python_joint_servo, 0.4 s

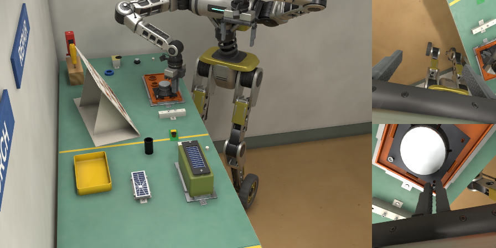R joints 87 36 -117 125 -109 68 7, 303 -122 57, -1 -1 -100, -100 7 1, 8. L joints 135 48 -105 112 124 -97 61, 356 191 386, 0 0 -100, 0 -100 0, 110. Torso joints 449. Base. Camera 1948 805 1090, -74 -39 -54, -47 88 1
right.servo_j([1.515, 0.635, -2.049, 2.177, -1.909, 1.195, 0.121])
right.gripper.move(0.008)
left.servo_j([2.349, 0.846, -1.840, 1.949, 2.158, -1.694, 1.072])
left.gripper.move(0.110)
torso.move(0.449)
base.move(0.000, 0.000, 0.000)

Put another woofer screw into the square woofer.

right.servo_j([1.493, 0.624, -2.058, 2.156, -1.922, 1.186, 0.120])
right.gripper.move(0.000)
